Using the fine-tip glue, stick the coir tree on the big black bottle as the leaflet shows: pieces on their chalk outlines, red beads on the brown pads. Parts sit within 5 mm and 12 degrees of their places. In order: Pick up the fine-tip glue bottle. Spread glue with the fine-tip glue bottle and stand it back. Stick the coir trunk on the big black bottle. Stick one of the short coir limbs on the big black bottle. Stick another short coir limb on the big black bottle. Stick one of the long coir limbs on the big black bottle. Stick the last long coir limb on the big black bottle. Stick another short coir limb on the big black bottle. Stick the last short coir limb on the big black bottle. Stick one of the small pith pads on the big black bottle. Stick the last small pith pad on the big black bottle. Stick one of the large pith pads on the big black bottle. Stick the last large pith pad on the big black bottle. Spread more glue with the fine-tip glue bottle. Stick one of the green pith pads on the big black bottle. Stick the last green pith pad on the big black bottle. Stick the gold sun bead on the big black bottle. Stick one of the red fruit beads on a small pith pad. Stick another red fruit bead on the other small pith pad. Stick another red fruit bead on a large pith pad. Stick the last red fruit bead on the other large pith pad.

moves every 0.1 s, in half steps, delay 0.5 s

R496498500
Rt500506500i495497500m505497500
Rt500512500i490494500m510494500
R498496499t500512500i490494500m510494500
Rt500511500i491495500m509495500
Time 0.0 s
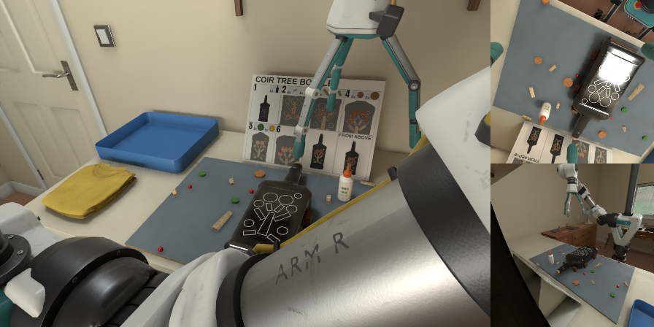C534 R535557353500600500413500549175t500404700i583548700m417548700e534504265

Rt500511500i490495500m510495500
Rt500511500i491495500m509495500
Rt500511500i491495500m509495500
Rt500511500i491494500m509494500
Rt500511500i491494500m509494500
Rt500511500i490494500m510494500
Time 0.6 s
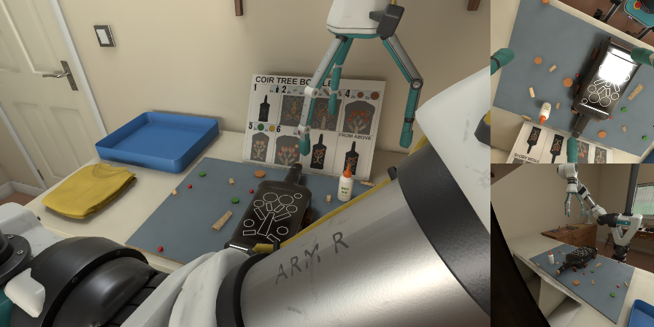C534 R535557353500600500413500549147t500421700i569540700m431540700e534504265

Rt500511500i490495500m510495500
Rt500511500i490495500m510495500
Rt500512500i490494500m510494500
Rt500512500i490494500m510494500
Rt500505500i491494500m509494500
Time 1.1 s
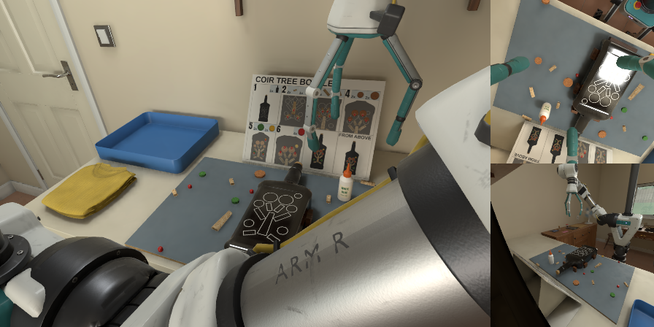C534 R535557353500600500413500549114t500438700i556532700m444532700e534504265

Rt500504500i496497500m504497500
Rt500503499i498499499m502499499
Rt500510498i490495498m510495498
Rt500501500i499500500m501500500
Ri501501501m499501501
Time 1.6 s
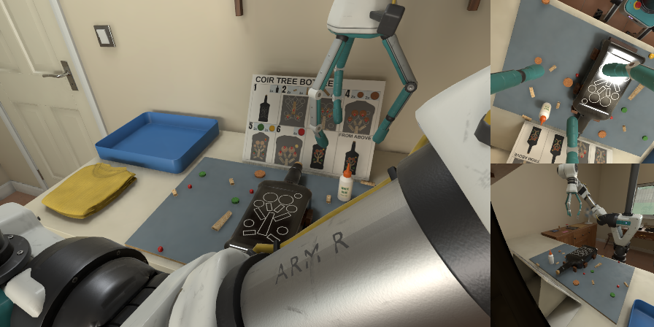C534 R535557353500600500413500549073t500459700i538522700m462522700e534504265

Ri504502501m496502501
hold
hold
hold
hold
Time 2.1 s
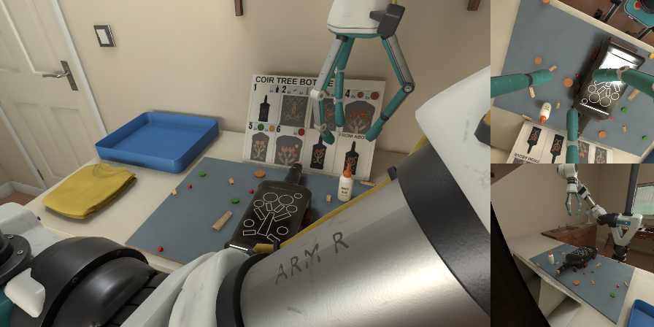C534 R535557353500600500413500549059t500464699i531518699m469518699e534504265

R494496498
hold
R492496497
R494496498
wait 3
R499498497502502501500
R502500497503502502500
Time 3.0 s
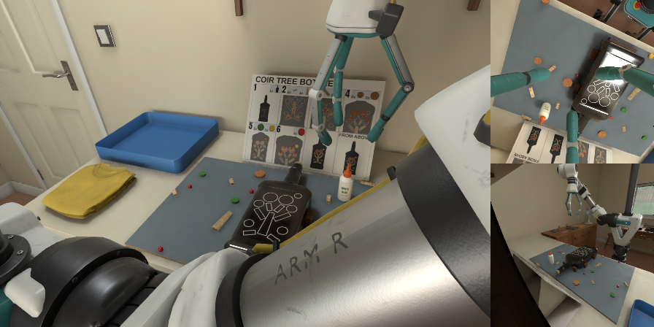C534 R534557352500600500413500549064t500462700i533519700m467519700e534503265

R509502494506504506500e506512480
R514504490510508511500e507514471
R517506487513510513500e506518461
R521508485515512517500e510524454
R526512486519514519500e512532448
R530514486523516524500e513538442
R533516485526518526500e514544438
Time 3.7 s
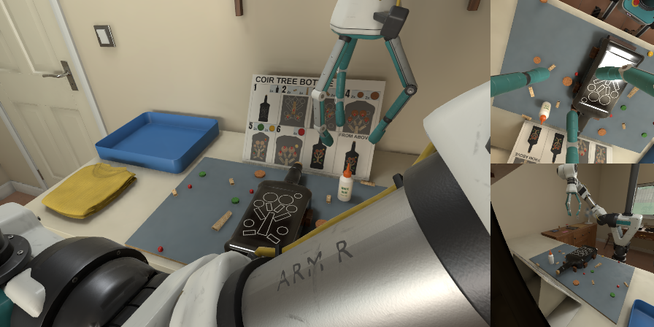C534 R535557352498600502413497550064t500462700i533519700m467519700e534504264

R537518486529520528500e514550433
R540520490532522532500e515558431
R542524494535524534500e517566433
R544528497536524537500e519574436
R545530500537524538500e520580439
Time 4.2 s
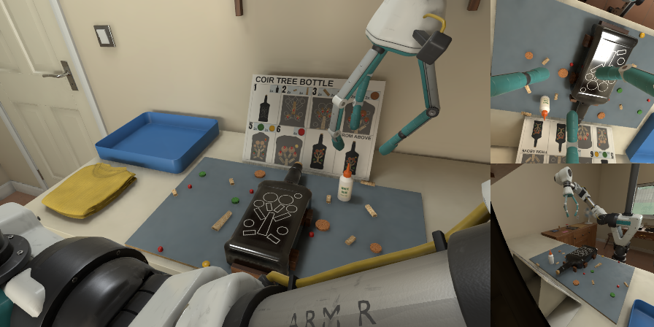C534 R541560350482597518422475557064t500462700i533519700m467519700e536511251

R546534506536526540500e521584445
R546538513538528541500e524590451
R548542518537528543500e525596457
R546548525535528541500
R544554531532526542500
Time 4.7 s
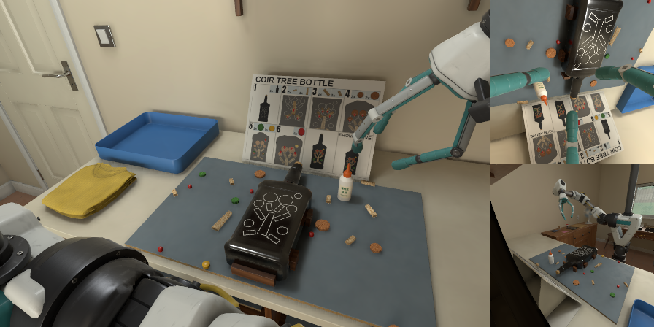C534 R549565351464581546443442558064t500462700i533519700m467519700e539524237

R541558540528526542500e529596488
R535562546525526542500e530594498
R532566551521524542500e530590505
R525572554517524540500e529584511
R518576557512522536500e529576521
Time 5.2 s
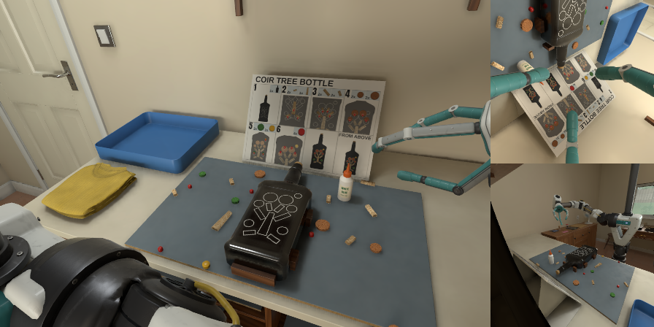C534 R559572356455556570473417549064t500462700i533519700m467519700e543539229

R510578559509520534500e527570524
R505576560504518531500e527560532
R498574558501516529500e524552529
R493572555497514527500e525548532
R488568552497512524500
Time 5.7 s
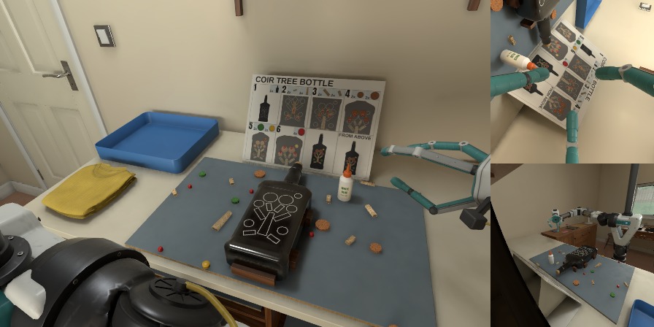C534 R566584367456528585509407536064t500462700i533519700m467519700e549558228

R487562546495510518500
R486558541495508516500
R486552534494508513500
R487542527494506510500
R487532520495504508500
